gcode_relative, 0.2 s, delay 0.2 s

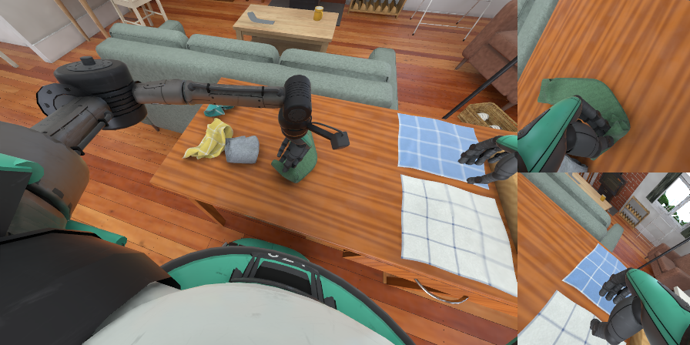R 444 -414 896, 1 0 -100, 100 0 1, 40, tips 15 19 124, 21 74 125, 4 74 125, -12 75 121, -28 77 109. L 378 13 843, -41 25 -88, -75 46 48, 1, tips 15 -36 125, 21 -53 126, 5 -52 126, -13 -48 122, -28 -49 109. Base. Head 15 55. Camera 120 19 1277, 45 15 -88, 26 -97 -3

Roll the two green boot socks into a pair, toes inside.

T1 G91 G1 X0.0 Y0.0 Z0.0 A0.0 B0.0 C0.0 S39.5
T2 G91 G1 X3.1 Y-1.6 Z0.9 A3.3 B5.8 C0.5 S0.0
